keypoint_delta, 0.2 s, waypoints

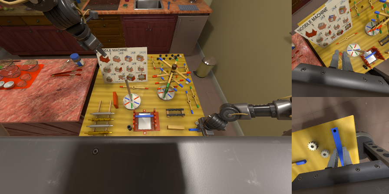R 387 737 148, 0 100 0, 1 0 -100, 15. L -224 323 451, 17 92 35, 70 13 -70, 12. Base. Head 0 60. Camera 751, 0 87 50, 100 0 0

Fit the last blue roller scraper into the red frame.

R500482500500500485500500515 L499500500 B501500500 E504499
